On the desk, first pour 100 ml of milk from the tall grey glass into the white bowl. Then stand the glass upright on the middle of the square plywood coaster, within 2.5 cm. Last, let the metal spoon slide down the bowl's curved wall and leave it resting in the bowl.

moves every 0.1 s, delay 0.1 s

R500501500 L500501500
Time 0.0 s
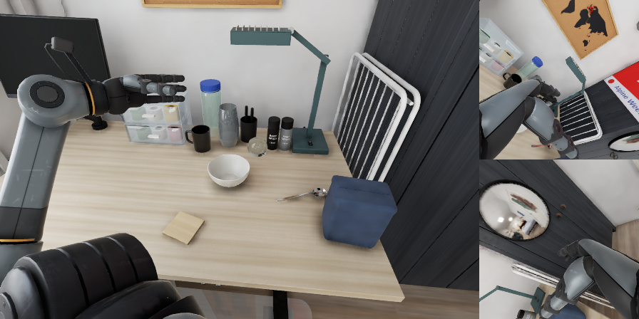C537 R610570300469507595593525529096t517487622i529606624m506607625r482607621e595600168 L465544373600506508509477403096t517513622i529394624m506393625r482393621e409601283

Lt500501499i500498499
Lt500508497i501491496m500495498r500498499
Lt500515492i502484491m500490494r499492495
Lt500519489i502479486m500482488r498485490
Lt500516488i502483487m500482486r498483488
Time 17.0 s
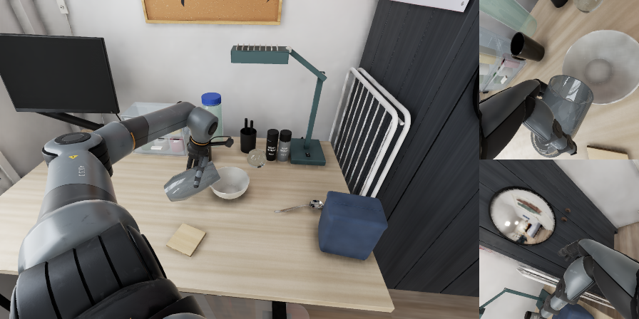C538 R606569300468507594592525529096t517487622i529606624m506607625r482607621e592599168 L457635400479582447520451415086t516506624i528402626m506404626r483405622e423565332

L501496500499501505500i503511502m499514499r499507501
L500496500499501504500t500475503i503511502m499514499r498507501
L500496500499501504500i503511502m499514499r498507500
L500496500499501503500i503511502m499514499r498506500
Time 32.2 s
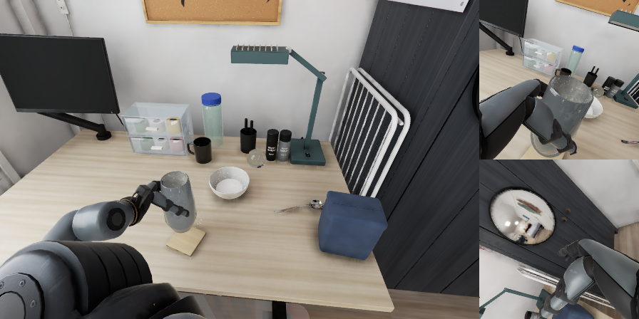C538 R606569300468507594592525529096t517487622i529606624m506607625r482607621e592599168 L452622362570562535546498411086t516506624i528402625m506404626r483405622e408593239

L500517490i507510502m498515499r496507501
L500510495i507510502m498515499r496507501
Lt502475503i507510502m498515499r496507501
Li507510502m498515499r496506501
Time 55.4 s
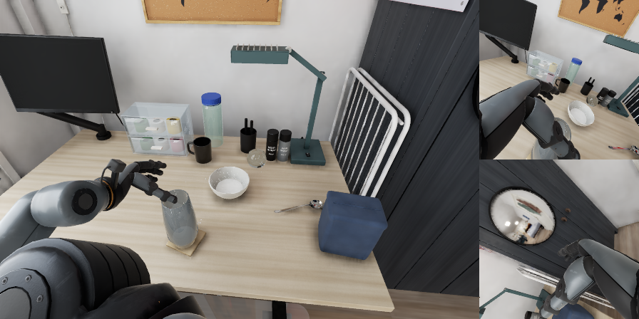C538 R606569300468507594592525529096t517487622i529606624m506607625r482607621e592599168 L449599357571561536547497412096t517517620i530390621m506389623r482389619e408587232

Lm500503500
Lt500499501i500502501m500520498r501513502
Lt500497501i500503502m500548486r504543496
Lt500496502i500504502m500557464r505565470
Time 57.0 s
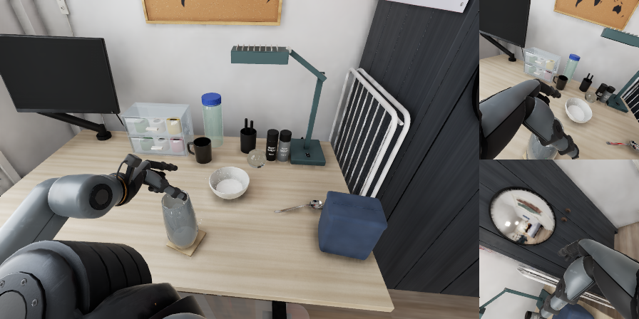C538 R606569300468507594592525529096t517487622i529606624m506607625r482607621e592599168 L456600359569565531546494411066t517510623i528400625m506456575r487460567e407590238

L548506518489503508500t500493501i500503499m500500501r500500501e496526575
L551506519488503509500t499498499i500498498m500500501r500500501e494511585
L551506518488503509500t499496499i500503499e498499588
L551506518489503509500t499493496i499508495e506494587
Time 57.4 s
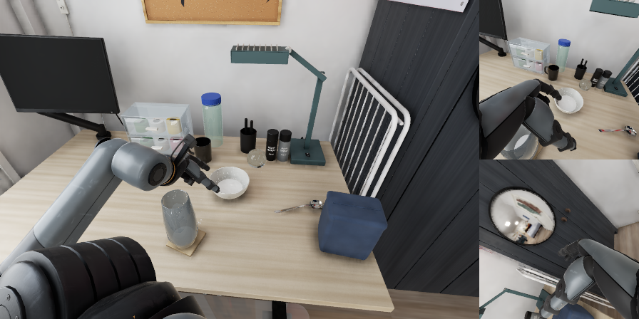C538 R606569300468507594592525529096t517487622i529606624m506607625r482607621e592599168 L476603366562576518543485411054t517501624i528406625m506456575r487460567e404600267

L551507518489503509500t500495497i499507496e517489585
L552507518489504509500t500494493i499506493e526485580
L552506518489504508500t501493491i500506491e534483572
L551508517489503508500t500489488i499510489e540483563
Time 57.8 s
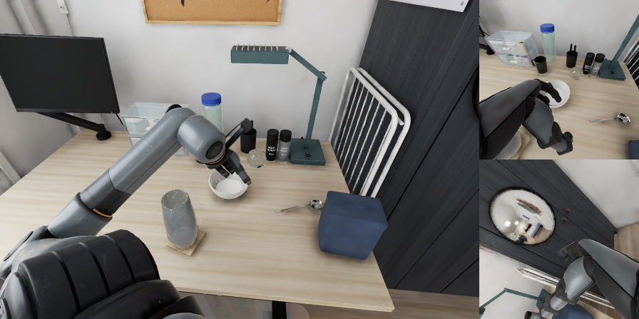C538 R606569300468507594592525529096t517487622i529606624m506607625r482607621e592599168 L498605374553585502542476412040t517492618i527416618m506456575r487460567e411596303

L550510517490503508500t500495499i500504499m500500499r500500499e545485554
L549515517491503507500t500501499i500500499m500501500r500501500e548491544
L546522515492503506500t500498496i500503497m500500501r500500501e548498532
L543530513493503505500t500491495i499509496m500500501r500500501e546504521
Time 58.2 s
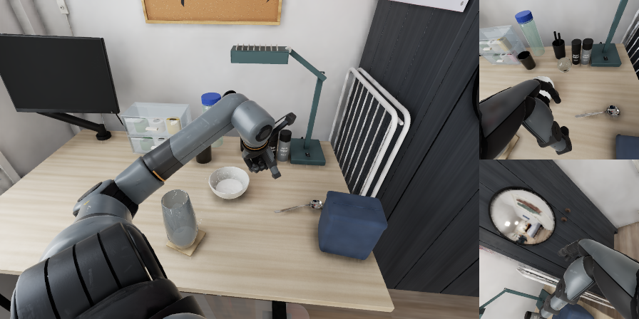C538 R606569300468507594592525529096t517487622i529606624m506607625r482607621e592599168 L518611381543590487542467416031t517486612i527422613m506457575r487460567e429590327

L539537511494502504500t500490497i499509498e541508512
L532544509496502502500t501495498i500504498m500500499r500500499e532513504
L525549506t501491497i500508496m500500497r500500497e524516498
L520551504t500501500i500501500m500500499r500500499e518517494
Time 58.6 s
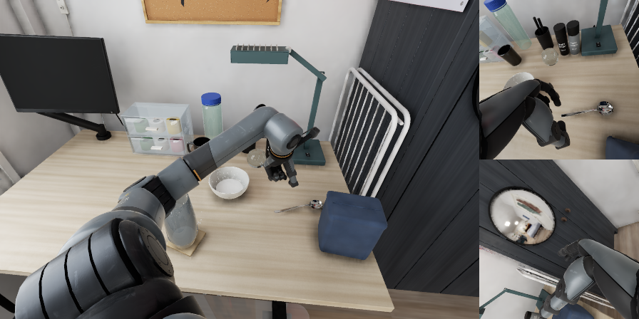C538 R606569300468507594592525529096t517487622i529606624m506607625r482607621e592599168 L532627387537591478543463417017t518477607i526431608m506456575r487460567e446592334

L517550503t499500501m500500501r500500501e515515493
L514544502500500499500t500499500i500503500m500500501r500500501e513513494
L511536501t500501500i500499500m500500501r500500501e511511494
L508525500t500501500e508508495
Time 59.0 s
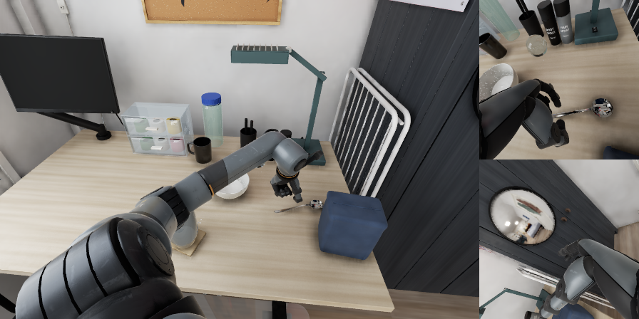C538 R606569300468507594592525529096t517487622i529606624m506607625r482607621e592599168 L538644389536590478543463418014t517475607i526433608m506456575r487460566e454598332

L505516500i500497501
L502508499
hold
hold
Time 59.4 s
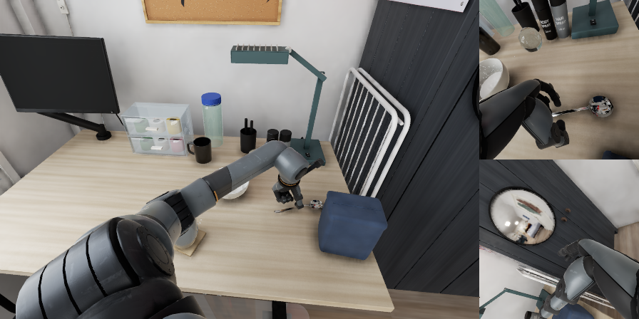C538 R606569300468507594592525529096t517487622i529606624m506607625r482607621e592599168 L540651389537590478542463418015t517476607i526432609m506456575r487460567e456600331

L500501500
hold
hold
hold
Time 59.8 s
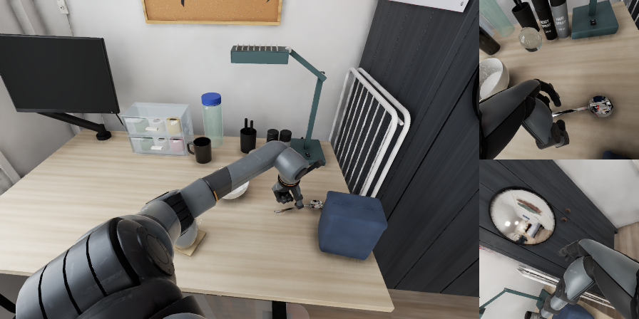C538 R606569300468507594592525529096t517487622i529606624m506607625r482607621e592599168 L540651389537590478542463417015t517476607i526432609m506456575r487460567e456600330

hold
hold
L507503502e506496504
L514506505t500496499i500503499m500500499r500500499e512493507
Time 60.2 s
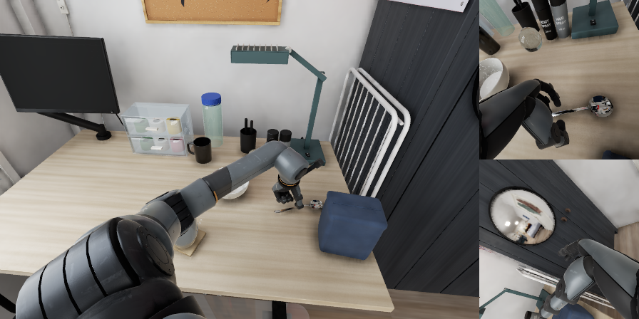C538 R606569300468507594592525529096t517487622i529606624m506607625r482607621e592599168 L540652389537590478542463418015t517476607i526432609m506456575r487460567e456600330

L519512507t500498500i500502500m500499500r500500499e519495506
L519516507t500498500i500502500m500500499
L513516504t501491497i499509496m500500498r500500498
L505513501t500498500i500502500m500500501r500500501
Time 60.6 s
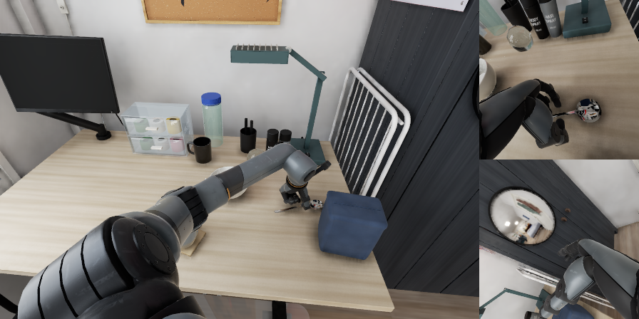C538 R606569300468507594592525529096t517487622i529606624m506607625r482607621e592599168 L548656392537590478542462418011t518473607i526434608m506456574r487460566e464598333

L500508500t500496499i499505499m500500499r500500499e500498501
Lt499503502i500497503m500500501r500500501
Lt500499500i500502500
L500501499500501500500t499502501i500497501
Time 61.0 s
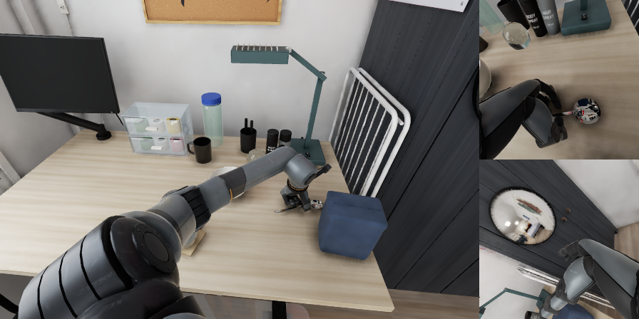C538 R606569300468507594592525530096t517487622i529606624m506607625r482607621e592599168 L548659392537590478542462418006t517470607i525438608m506456574r487460566e466598333

Lt500501501r500500501
L500501500t500502501
hold
L500502500
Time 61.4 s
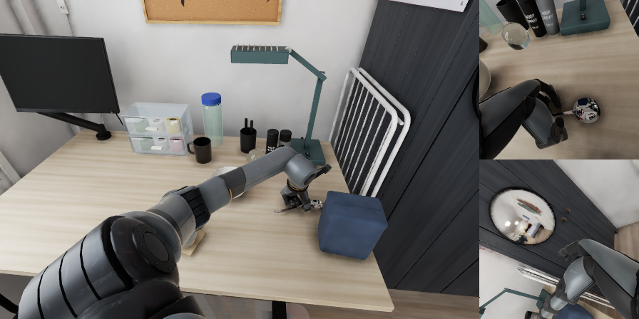C538 R606569300468507594592525530096t517487622i529606624m506607625r482607621e592599168 L548659392537590478542462417008t517471608i525437609m506456575r487460567e465598333

L500504500
L500505500
L500501500i500499501
hold
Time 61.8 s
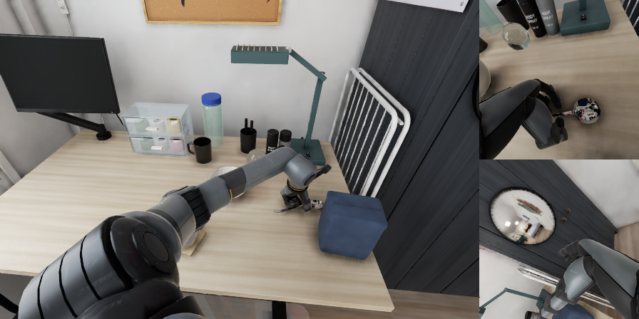C538 R606569300468507594592525530096t517487622i529606624m506607625r482607621e592599168 L548659392537590478542463417008t517471608i525437608m506456575r487460567e466598333

L500501500i500499501
hold
hold
hold
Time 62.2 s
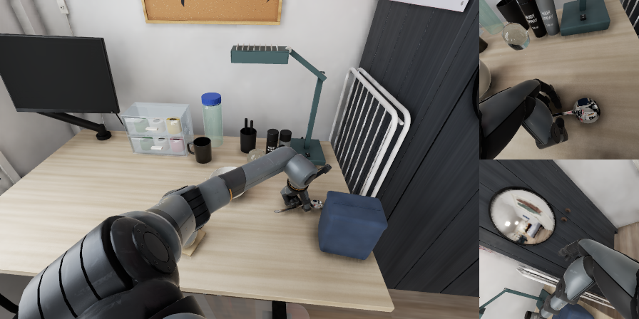C538 R606569300468507594592525529096t517487622i529606624m506607625r482607621e592599168 L548659392537590478542463417009t517471608i525436609m506456575r487460567e465598333

hold
hold
hold
hold
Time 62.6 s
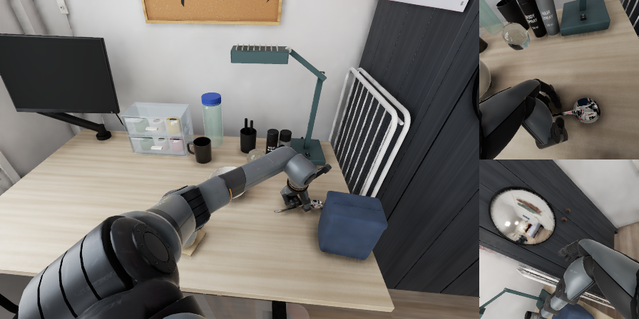C538 R606569300468507594592525529096t517487622i529606624m506607625r482607621e592599168 L548659392537590478542463417009t517471608i525436609m506456575r487460567e465598333

hold
hold
hold
hold
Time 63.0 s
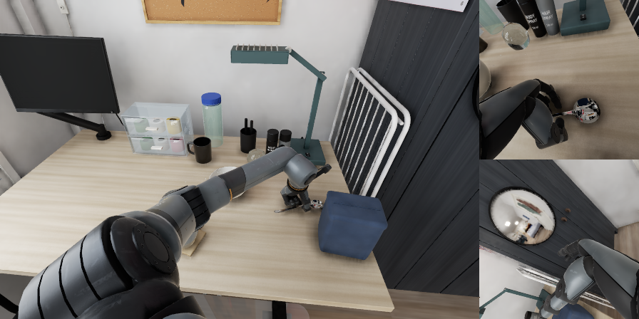C538 R606569300468507594592525529096t517487622i529606624m506607625r482607621e592599168 L548659392537590478542463417009t517471608i525436609m506456575r487460567e465598333

hold
hold
hold
hold
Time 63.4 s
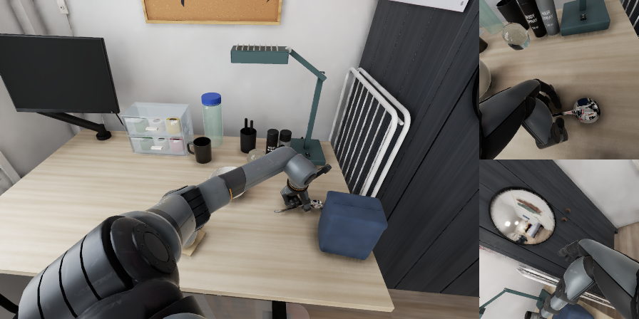C538 R606569300468507594592525529096t517487622i529606624m506607625r482607621e592599168 L548659392537590478542463417009t517471608i525436609m506456575r487460567e465598333

hold
hold
Li500499500
hold
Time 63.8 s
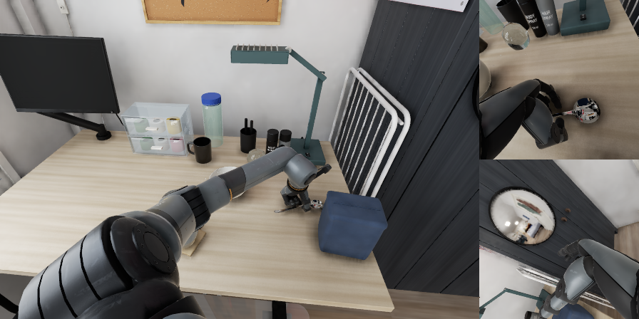C538 R606569300468507594592525529096t517487622i529606624m506607625r482607621e592599168 L548659392537590478542463417009t517471608i525436609m506456575r487460567e465598333

hold
hold
hold
hold
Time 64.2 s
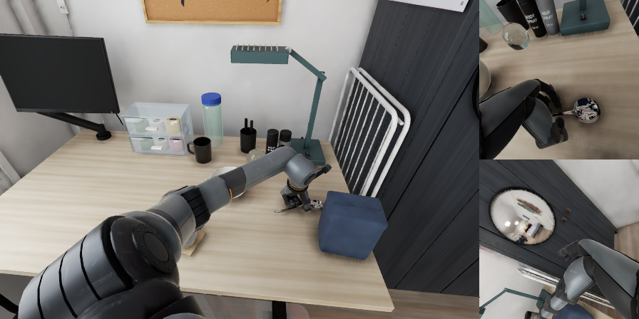C538 R606569300468507594592525529096t517487622i529606624m506607625r482607621e592599168 L548659392537590478542463417009t517471608i525436609m506456575r487460567e465598333

hold
hold
hold
hold
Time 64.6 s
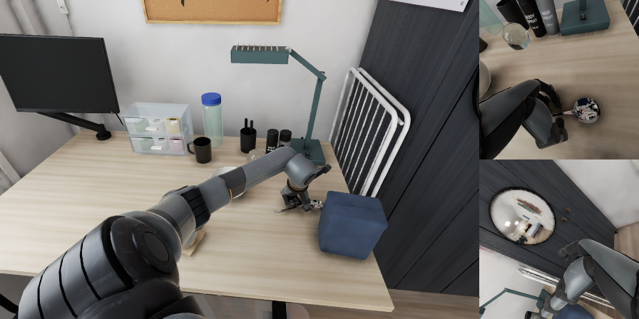C538 R606569300468507594592525529096t517487622i529606624m506607625r482607621e592599168 L548659392537590478542463417009t517471608i525436609m506456575r487460567e465598333

hold
hold
hold
hold
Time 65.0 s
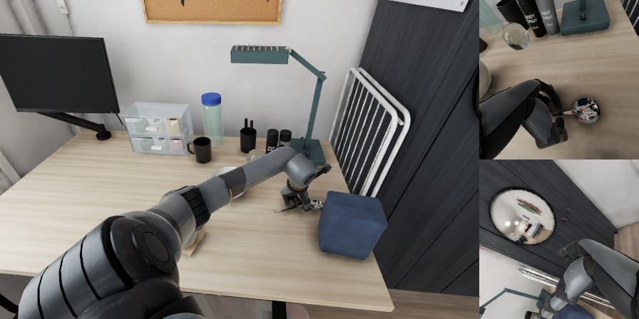C538 R606569300468507594592525529096t517487622i529606624m506607625r482607621e592599168 L548659392537590478542463417009t517471608i525436609m506456575r487460567e465598333

L500502500504500501500e497497502
L500503500509500501500e494494504
L500504500510500501500
L501504499509500501500i500501500e496496503
